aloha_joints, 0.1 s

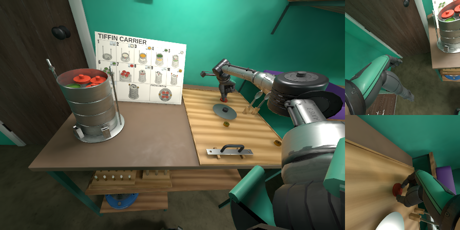R joints 118 66 -122 53 62 -76 55, 496 -717 30, -40 -14 -91, 35 -93 -1, 13, tips 15 28 125, 15 67 124, 7 44 70, -10 41 61, -21 39 56. L joints 104 72 -52 127 82 -97 51, 458 244 246, 0 0 -100, -100 0 0, 96, tips 15 12 123, 21 -106 124, 4 -106 125, -13 -107 122, -28 -104 102. Torso joints 150. Base. Head -35 29. Camera 184 -52 395, 57 -50 -65, -56 -82 14
[1.810, 1.259, -0.915, 2.216, 1.432, -1.701, 0.884, 1.00, 0.015, 0.012, 0.123, 0.021, -0.106, 0.124, 0.004, -0.106, 0.125, -0.013, -0.107, 0.122, -0.028, -0.104, 0.102, 2.066, 1.153, -2.137, 0.922, 1.090, -1.326, 0.951, 0.13, 0.015, 0.028, 0.125, 0.015, 0.067, 0.124, 0.007, 0.044, 0.070, -0.010, 0.041, 0.061, -0.021, 0.039, 0.056, 0.150, 0.000, 0.000, 0.000, -0.613, 0.513]

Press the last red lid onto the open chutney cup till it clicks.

[1.810, 1.259, -0.915, 2.216, 1.432, -1.701, 0.884, 1.00, 0.015, 0.012, 0.123, 0.021, -0.106, 0.124, 0.004, -0.106, 0.125, -0.013, -0.107, 0.122, -0.028, -0.104, 0.102, 2.066, 1.153, -2.137, 0.922, 1.090, -1.326, 0.950, 0.12, 0.015, 0.029, 0.125, 0.015, 0.068, 0.125, 0.007, 0.044, 0.073, -0.010, 0.040, 0.065, -0.021, 0.039, 0.058, 0.150, 0.000, 0.000, 0.000, -0.611, 0.513]
